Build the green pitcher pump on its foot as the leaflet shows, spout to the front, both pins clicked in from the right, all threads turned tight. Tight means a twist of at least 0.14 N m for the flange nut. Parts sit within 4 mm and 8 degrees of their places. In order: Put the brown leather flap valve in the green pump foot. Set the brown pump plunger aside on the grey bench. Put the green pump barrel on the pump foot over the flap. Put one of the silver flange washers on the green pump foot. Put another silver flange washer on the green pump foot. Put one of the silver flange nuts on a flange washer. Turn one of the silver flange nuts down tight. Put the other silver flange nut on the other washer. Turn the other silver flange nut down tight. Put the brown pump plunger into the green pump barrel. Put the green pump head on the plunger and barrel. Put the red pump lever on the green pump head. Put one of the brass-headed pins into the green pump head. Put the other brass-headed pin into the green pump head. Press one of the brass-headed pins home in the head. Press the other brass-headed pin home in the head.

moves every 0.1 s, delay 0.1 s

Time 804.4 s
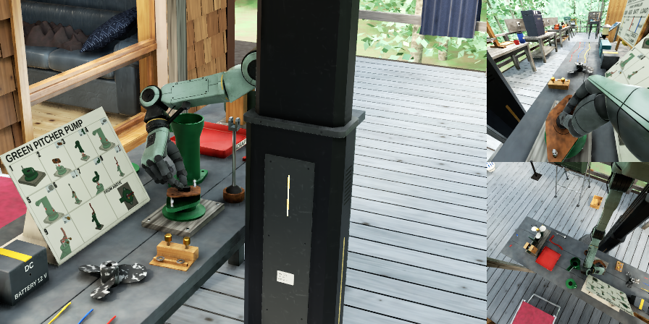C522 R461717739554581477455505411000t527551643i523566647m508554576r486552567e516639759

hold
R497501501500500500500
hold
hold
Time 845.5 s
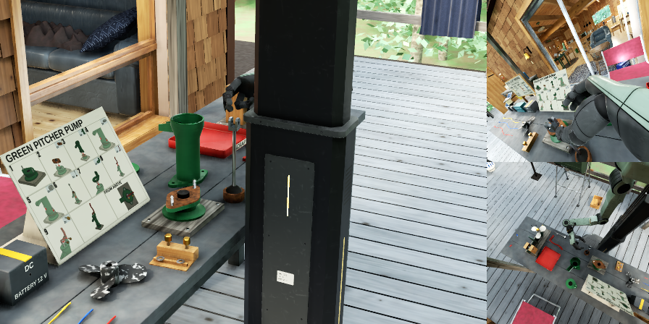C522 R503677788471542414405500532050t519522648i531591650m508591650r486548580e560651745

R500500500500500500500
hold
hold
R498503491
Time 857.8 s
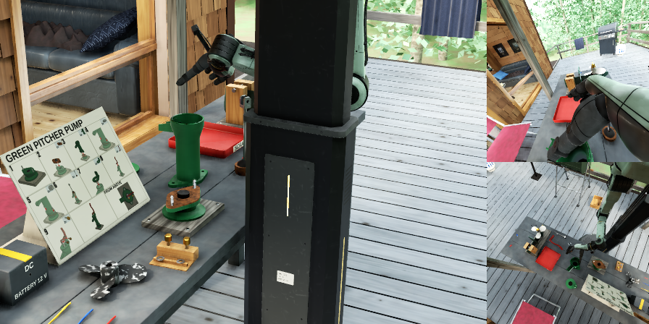C522 R469665808437563545559502581115t520487647i527624650m505626650r484626645e573650743

R504546476499505499500
R506544478499504499500
R507540481499503498500
R507535484499502498500
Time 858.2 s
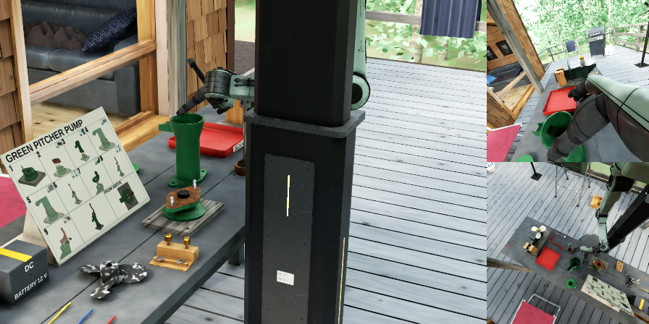C522 R472684798442563551566500575115t520487647i527624650m505626650r484626645e573650745

R505529488499502499500
R503523493
R501515496
hold
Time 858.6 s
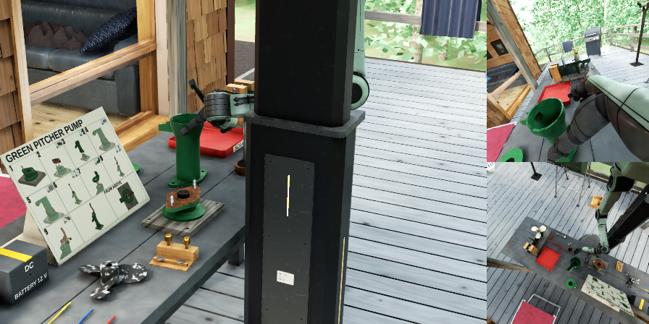C522 R474696793443564552567499574115t520487647i527624650m505626650r484626645e572650746

R500501500
hold
hold
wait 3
R494508506500501500500
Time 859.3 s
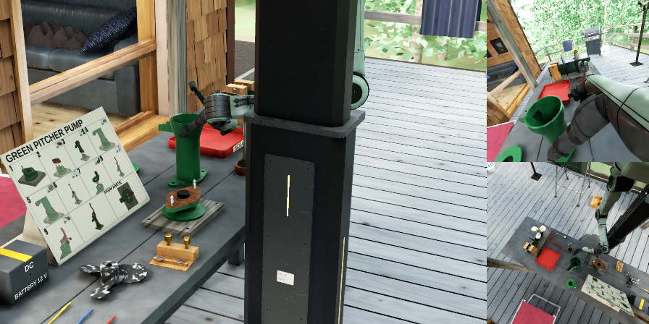C522 R474696793443564552567500574115t520487647i527624650m505626650r484626645e572650746

R486517512500502500500
R482521515500502500500
R482521516
R484519515499501500500
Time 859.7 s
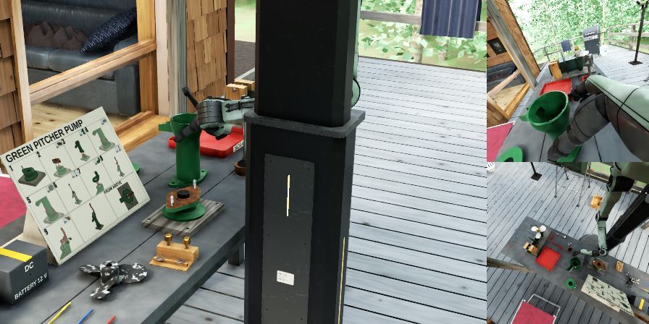C522 R467704798445564553569500572115t520487647i527624650m505626650r484626645e562651745

R488516513
R491512510
R493508507
R496504503i500502499
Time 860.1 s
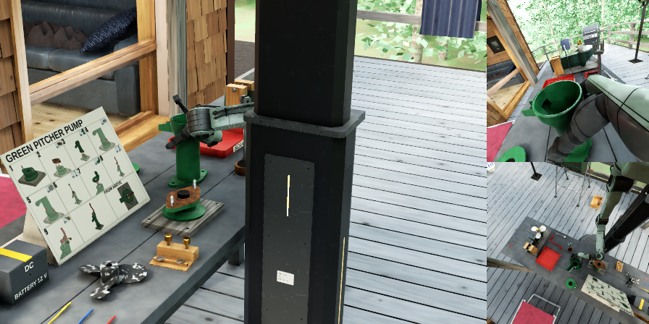C522 R463710803445564553570500572115t520487647i527624650m505626650r484626645e556651745

hold
hold
Rt500506501i500501500m500498500r500498500
Rt500510501m500494500r500495500
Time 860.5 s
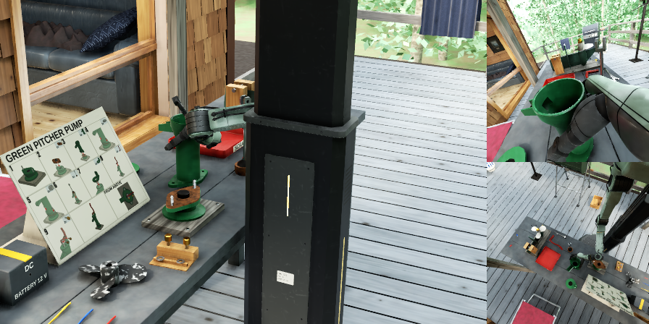C522 R462711804445564553570501572115t520487647i527623650m505626650r484626645e556651745

Rr500495500
Rt499506500m500494500r500495500
Rt499506500m500494500r500495500
Rt499506500m500494500r500495500
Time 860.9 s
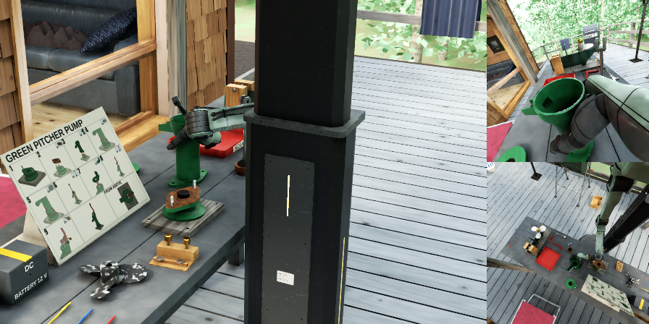C522 R462711804445564553570501572105t520498649i527625649m505619650r484620645e555651745

Rt500506500m500494500r500495500
Rt500507500m500495500r500495500
Rt500507500m500495500r500495500
Rt500507500m500495500r500495500
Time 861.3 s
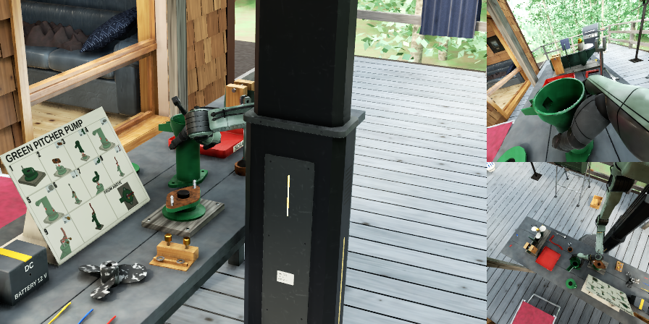C522 R462711804445564553570501572093t519506649i527625649m505611649r484613645e555651745

Rt500505500m500495500r500495500
Rt500504500m500495500r500495500
Rt500503500m500495500r500495500
Rt500503500m500495500r500495500
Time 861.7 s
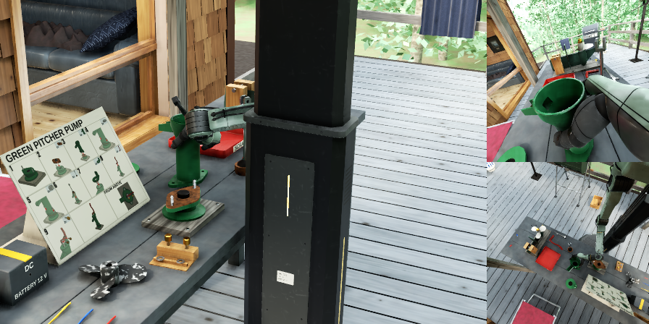C522 R462711804445564553570501572083t519512649i527625649m505605650r484607645e555651745

Rt500503500m500495500r500495500
Rt500498500m500495500r500495500
Rt500505500i500495502m500499500r500505500
Rt501518498i500487503m500496499
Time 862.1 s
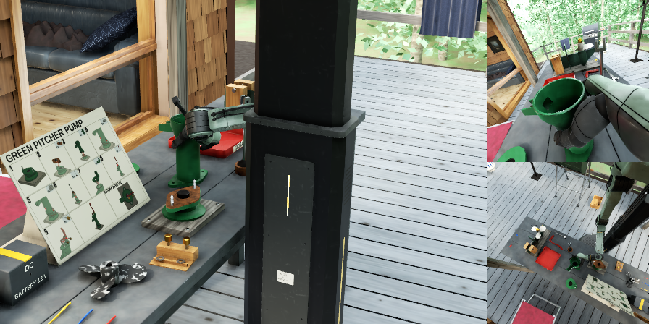C522 R462711804445564553570501572081t519513649i527624649m505601650r484601645e555651745

R498499500t502531495i500480504m500492499
Rt502535494i500484503m500490499
Rt502536493i501491501m500490499r500499500
Rt502537493i501495501m500490499
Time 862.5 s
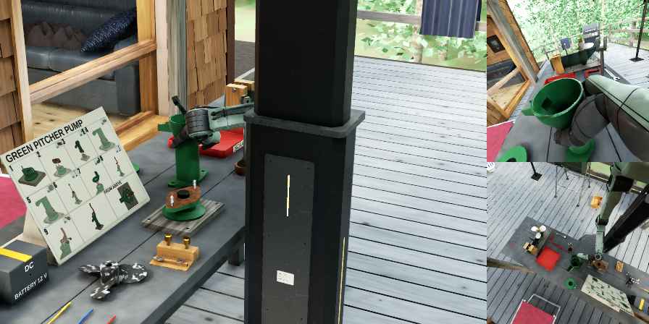C522 R461711804444564552569502572071t520514649i526610653m506599649r484607645e555651745

Ri501495500
hold
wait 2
R499490500
R499480500
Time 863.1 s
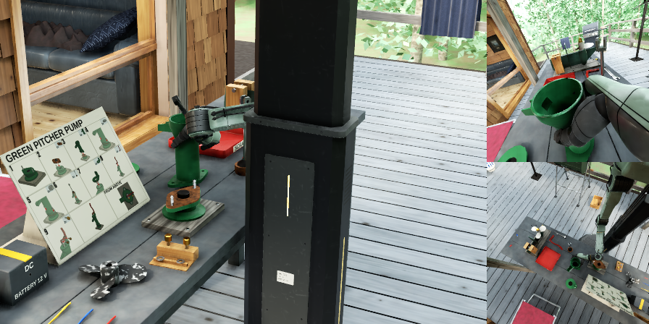C522 R461711804444564552569502572071t520515649i526611653m505600650r484606645e556651745

R499465499
R499454498501499499500t508534493i501498500m501486498
R492445494501493500500t509532493i501491500m501487497
R483445491501487500500
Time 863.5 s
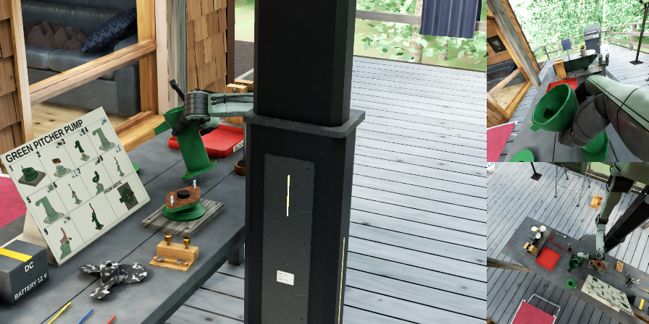C522 R459694803443565550566501575070t512517648i526610653m505603650r484606645e559651745

R478453490501484500500
R478463489501482500500
R480468488501482501500
R483472486500482501500
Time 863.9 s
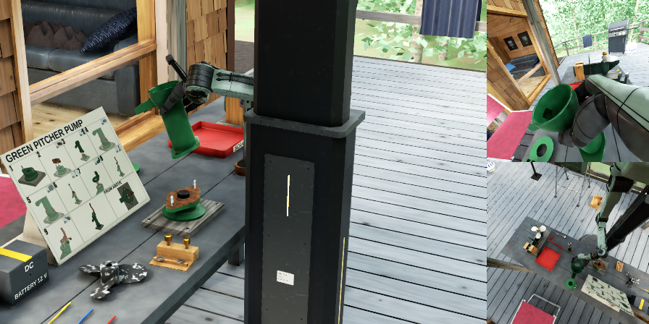C522 R450679799433566536547500588070t512516648i525608653m506602650r484606645e562651745

R486475485500482501500
R488477485500482500500
R489480484500482500500
R489481483500482501500
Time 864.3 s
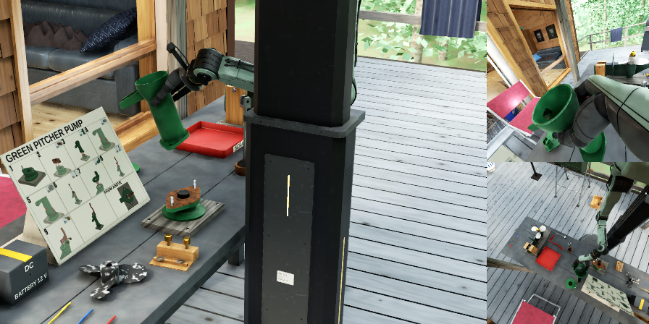C522 R442671792426566515521501598070t512516648i525608653m506602650r484606645e565651745

R490482482500482501500
R491483482500482500500
R492484481500482500500
R493485481500482501500
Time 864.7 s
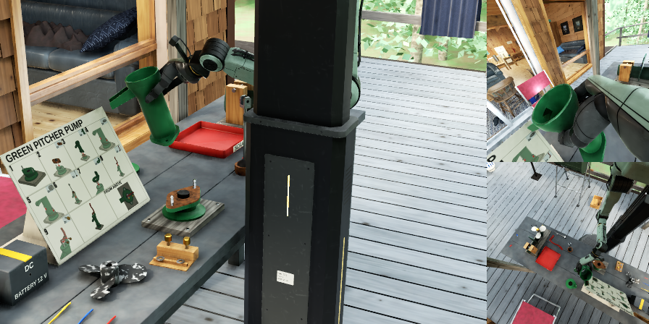C522 R437666783425566494494501600070t512516648i525608653m506602650r484606645e568651744

R493486481500482501500
R494487481500482500500
R494487480500482500500
R495489480499483501500
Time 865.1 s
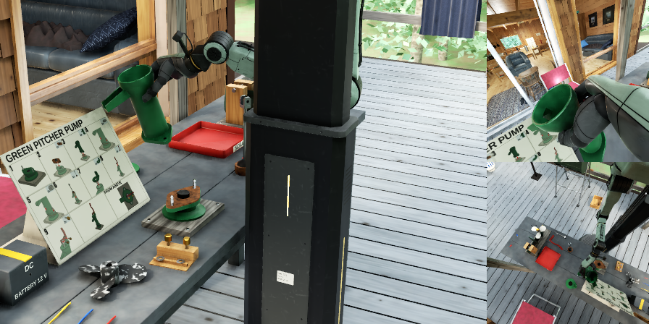C522 R433662772431566471463502593070t512516648i525608653m506602650r484606645e568651743

R496489480499482501500
R496489480500482500500
R496490480500482500500
R497491479499482500500
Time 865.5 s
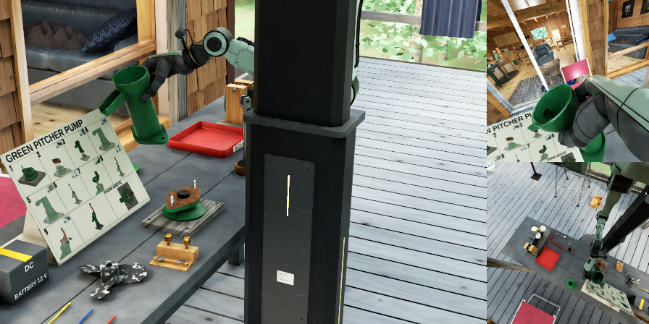C522 R431660764440566455442502582070t512516648i525608653m506602650r484606645e566651744

R498492478499482501500
R498493478500482501500
R499493478500482500500
R499492479499482500500
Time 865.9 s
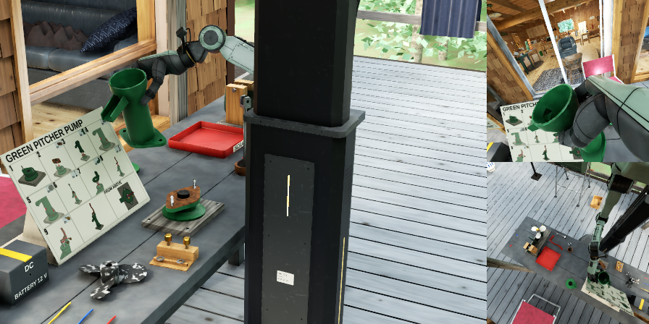C522 R430659752456566439420502560070t512516648i525608653m506602650r484606645e559651745

R500494478499482500500
R500495478499482500500
R501496478499482500500
R501495478499482500500
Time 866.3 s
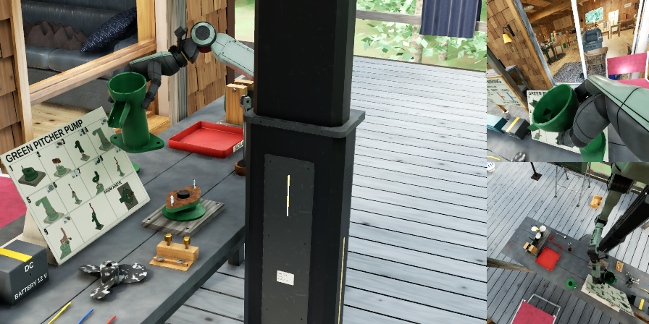C522 R430659743472565430408503539070t512516648i525608653m506602650r484606645e554651747

R501495478500482500500
R502496478500482500500
R503497479499481500500
R503498479499482499500
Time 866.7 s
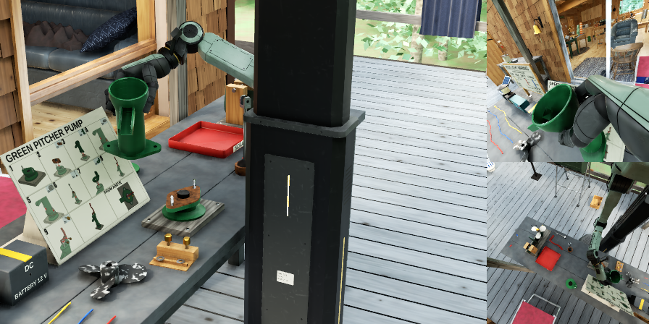C522 R431660732493565424401503512070t511516648i525608653m506602650r484606645e546650750

R503498480500482499500
R504498480500482500500
R504497480499482500500
R504498481499482500500
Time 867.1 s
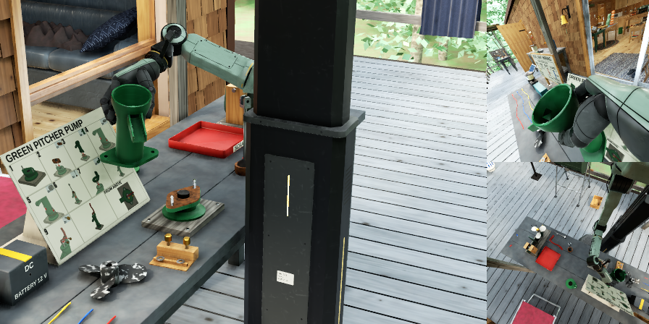C522 R433661723515565425401504484070t511516648i525608653m506602650r484606645e537648752

R505499482500482500500
R505501483500482500500
R505501483500482500500
R505501484500483500500
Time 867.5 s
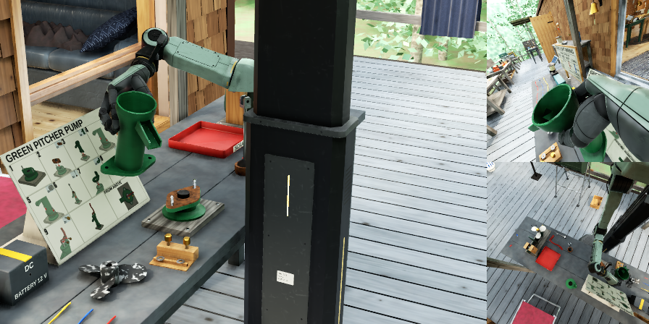C522 R436663715536564432410504457069t511517648i525608653m506602650r484606645e526645753

R506502485500483500500
R506504487500482501500
R507505489500482501500
R507506492500483500500
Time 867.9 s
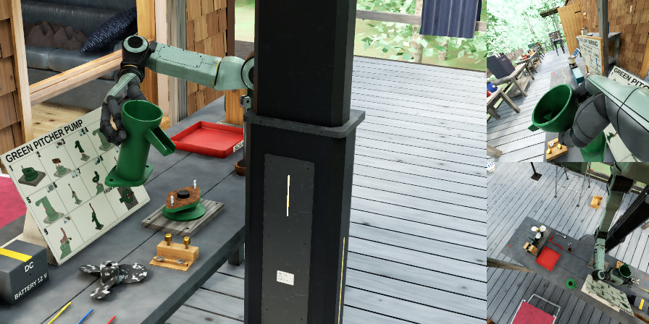C522 R440668708555564446428504431069t511517648i525608653m506602650r484606645e514640751

R507509495500483500500
R508511498500483501500
R508512503500486501500
R507511507500490501500
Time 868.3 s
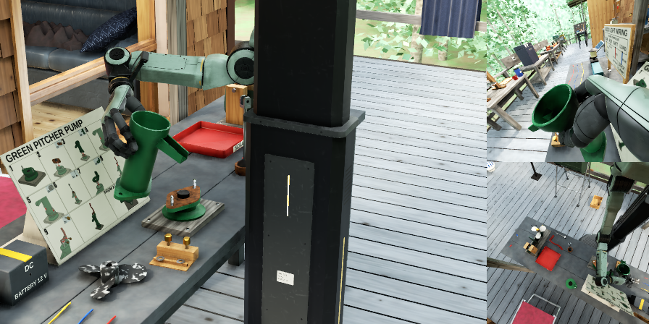C522 R444674707566563460445504416069t511517648i525608653m506602650r484606645e506635750

R504505506500494500500
hold
hold
hold
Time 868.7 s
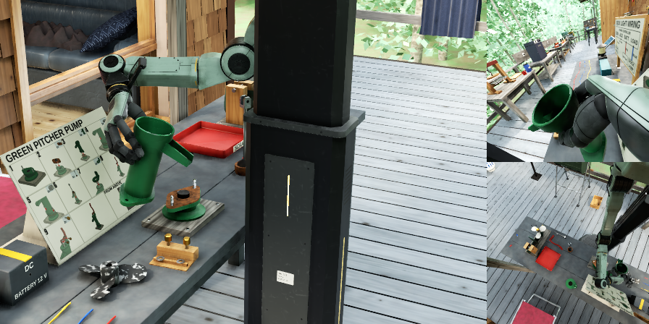C522 R445677709569563464452504412069t511517648i525608653m506602650r484606645e502633750

hold
B507500502
B519500505
B532500508
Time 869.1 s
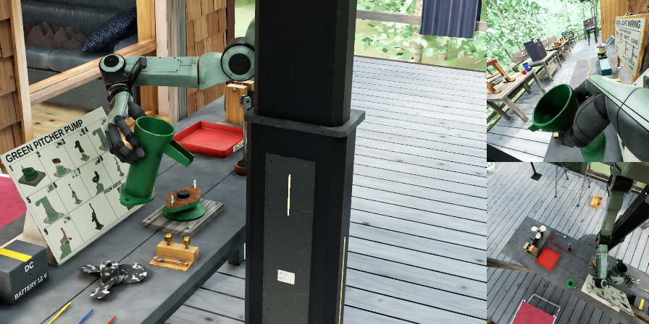C522 R446677709570563465452504412069t511517648i525608653m506602650r484606645e503633751

B541500511
B548501513
B551501514
R500495500500500501500 B550501511
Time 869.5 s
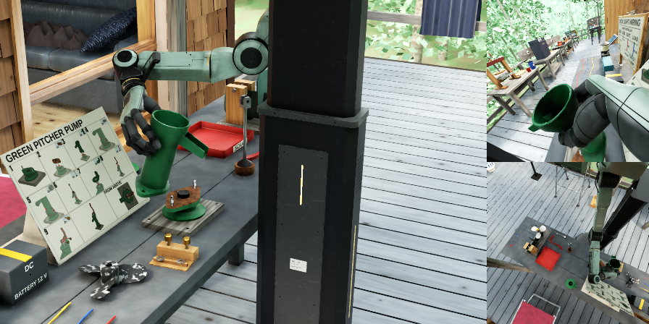C522 R455677724571563467455504411069t511517648i525608653m506602650r484606645e510633765

B545500510
B536500509
R499496500500500501500 B525500507
B513500504
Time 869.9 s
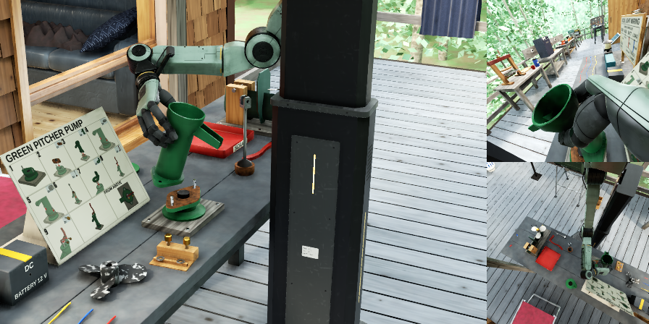C522 R463677738571563469458503409070t511516648i525608653m505602650r484606645e517633782

hold
hold
hold
hold
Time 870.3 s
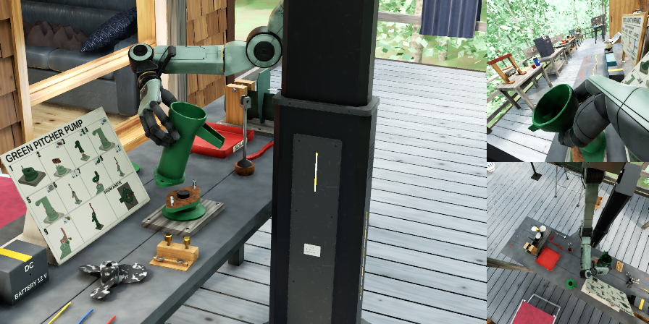C522 R464677738571563470458504409070t511517648i525608653m506602650r484606645e518633785

hold
hold
hold
hold
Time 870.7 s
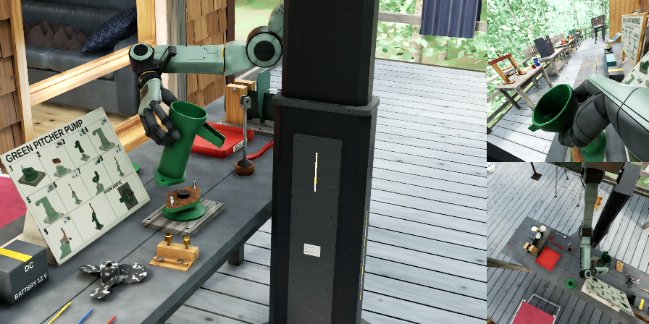C522 R464677739571563470458503409070t511516648i525608653m506602650r484606645e518633785

hold
hold
hold
hold
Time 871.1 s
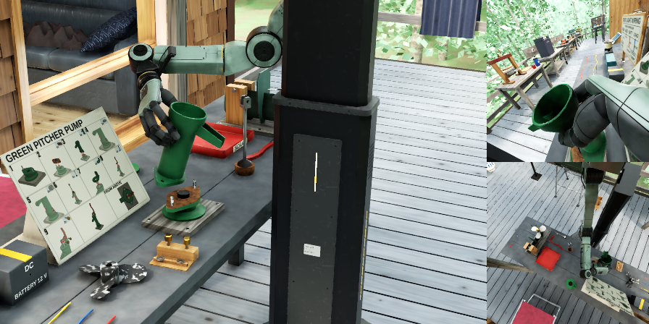C522 R464677739571563470458504409070t511517648i525608653m506602650r484606645e518633784

R500495500
R501495500
hold
hold
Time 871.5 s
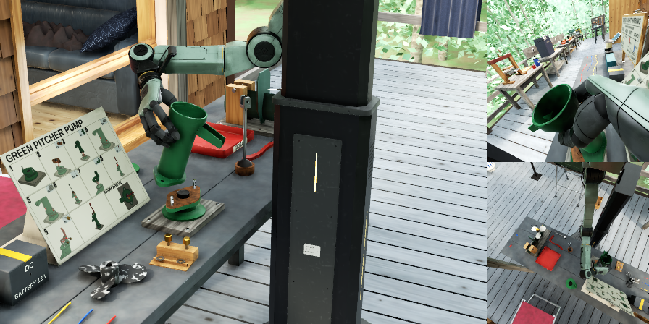C522 R464677739571563470458504409070t511517648i525608653m506602650r484606645e519633784

hold
R499494501499502497500
R498494502498504494500
R498494503498505493500
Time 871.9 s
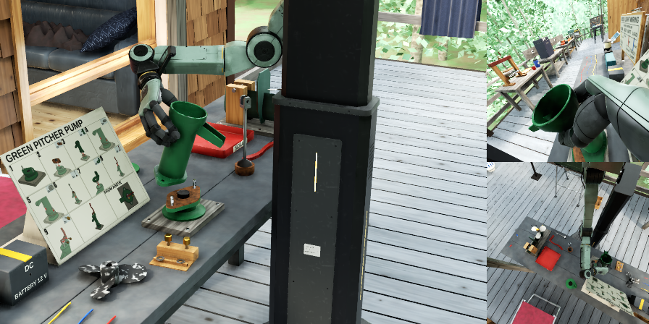C522 R464676739573560468456504410069t511517648i525608653m505602650r484606645e518633785

R499494503498506493500
R499494503498506493500
R499494502498505493500
R499494502498505493500
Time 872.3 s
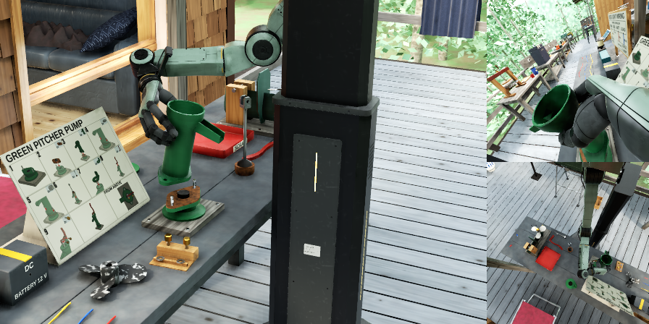C522 R464675739577549459449508414069t511517648i525608653m505602649r484606645e517633787

R499495502498505492500
R499495503498505493500
R499495503499504495500
R500495501499502497500
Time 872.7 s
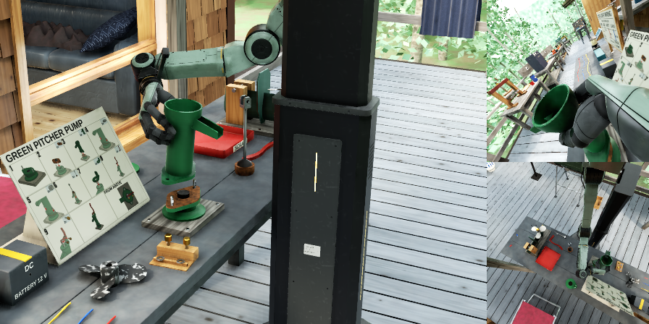C522 R463674740578540453444511418069t510517648i526608653m505603649r484606645e517632788

hold
hold
hold
hold
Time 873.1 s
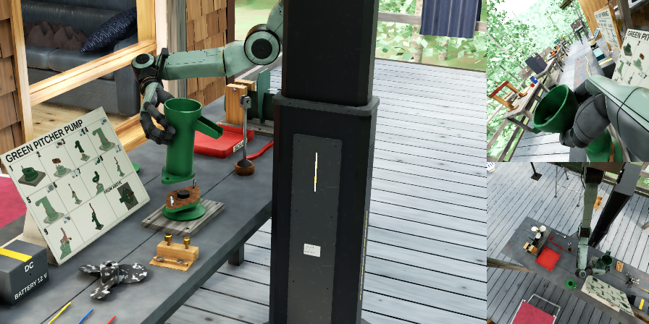C522 R463674740578539452444512418069t509517648i526608653m505603649r484606645e517632788

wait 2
R500495501
Re501505500
Re502511500
Re503515500
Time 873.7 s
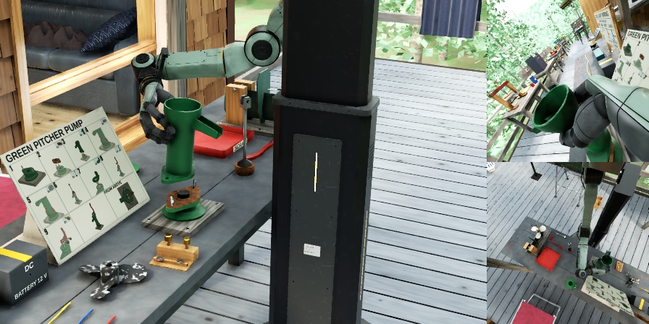C522 R463674740578539452444512418069t509517648i526608653m505603649r484606645e518633788

Re503516500
Re503518500
Re502519500
Re501519500
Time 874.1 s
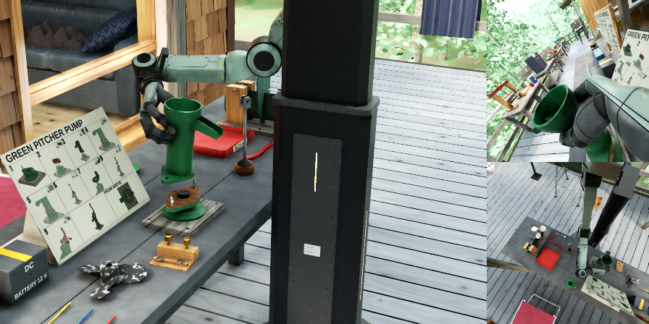C522 R463674740578539452444512418069t509517648i526608653m505603649r484606645e519641788

Re500517500
Re500513500
R500496501e499509500
Re500505500
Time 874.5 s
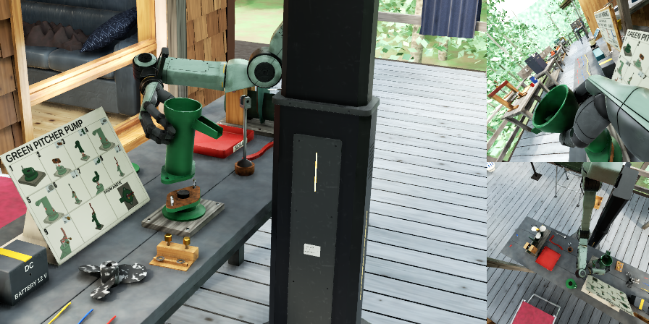C522 R463674740578539452444512418069t509517648i526608653m505603649r484606645e520649788

hold
hold
R501502501499500498500
R501507501498501496500
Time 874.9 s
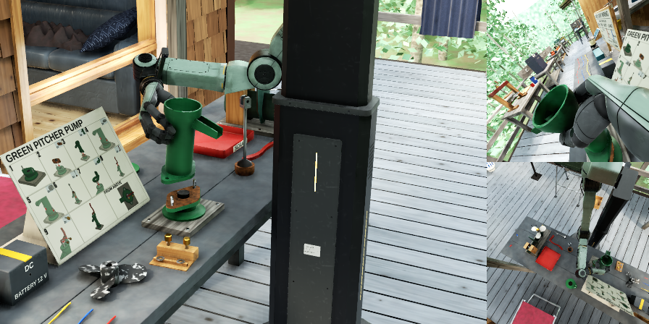C522 R463674740578539452444512418069t509517648i526608653m505603649r484606645e520650788

R501509501497501495500
R500509501497501496500
R500507501498501497500
R501505502498501497500
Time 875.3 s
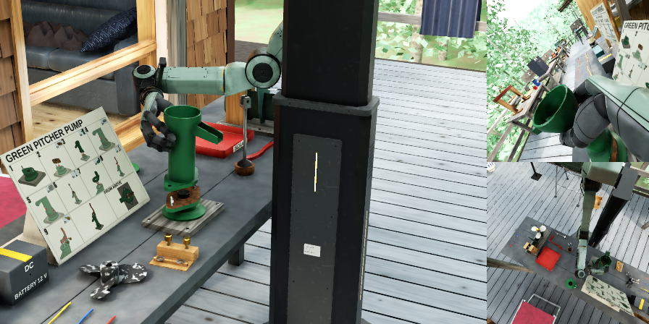C522 R463680740580531449443513419069t509517648i526608653m505603649r484607645e518649788

Rt512532494m500488499r500495500
hold
R500496500
Rr500499500
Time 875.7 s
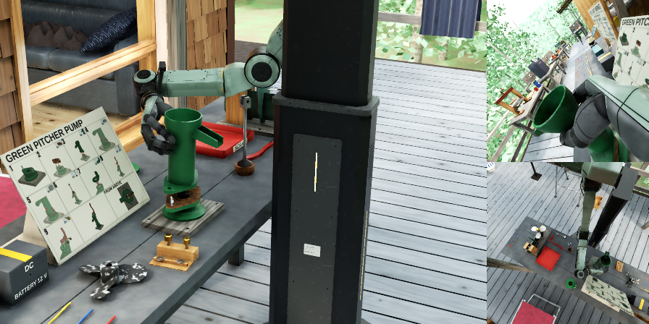C522 R463681740580529448443513419069t509517648i526608653m504603649r484605645e518649789

hold
hold
R501496501r500497500
hold
hold
